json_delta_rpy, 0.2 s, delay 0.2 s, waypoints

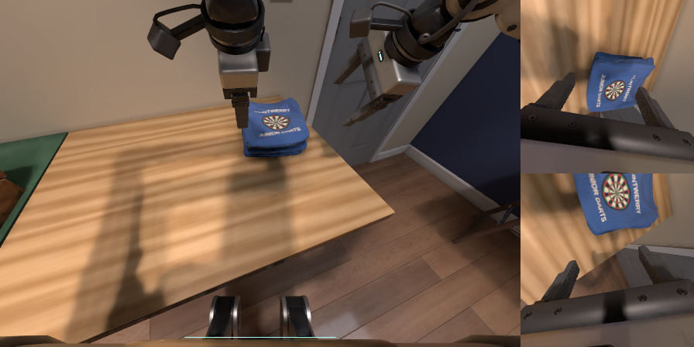R 482 -181 1026, 47 24 -85, 86 11 51, 91. L 446 38 1044, 45 6 -89, 88 12 46, 92. Base. Head 0 49. Camera 118 0 1201, 66 0 -75, 0 -100 0

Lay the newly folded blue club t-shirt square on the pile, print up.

{"right": {"position": {"x": 7.0, "y": -23.3, "z": 18.2}, "rotation": {"roll": -2.0, "pitch": 2.0, "yaw": -1.0}, "grip": 0.91}, "left": {"position": {"x": 3.9, "y": 21.5, "z": 23.2}, "rotation": {"roll": -0.4, "pitch": 3.8, "yaw": 0.0}, "grip": 0.90}, "base": {"forward": -0.1, "left": 0.1, "turn_left": 0.0}}
